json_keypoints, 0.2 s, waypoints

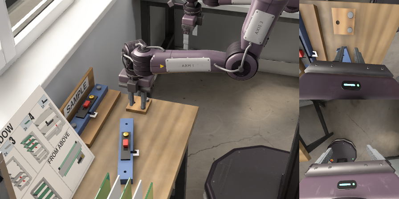R 412 -164 111, 0 0 -100, 0 -100 0, 110. L 473 255 79, 0 0 -100, -100 -2 0, 32. Base. Camera -11 1339 1027, 29 -73 -62, -93 -36 -2
{"right": {"points": [412.2, -163.7, 230.7, 411.9, -98.7, 110.7, 411.9, -228.7, 110.7]}, "left": {"points": [473.0, 254.9, 199.1, 447.1, 254.6, 79.2, 498.7, 255.8, 79.1]}, "base": [0.0, 0.0, 0.000]}

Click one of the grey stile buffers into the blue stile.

{"right": {"points": [412.1, -163.9, 230.6, 411.8, -98.8, 110.7, 411.8, -228.8, 110.6]}, "left": {"points": [474.8, 214.8, 191.4, 448.7, 214.9, 71.5, 500.3, 215.3, 71.3]}}
